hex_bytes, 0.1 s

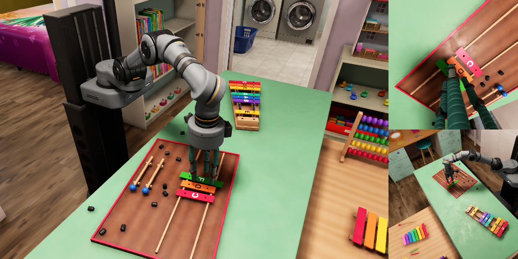R 41 611 617, 0 100 0, -24 1 -97, 47. Base. Camera 665, 1 58 81, 100 -2 0

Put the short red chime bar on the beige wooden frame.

800800800800800800A2B800704800
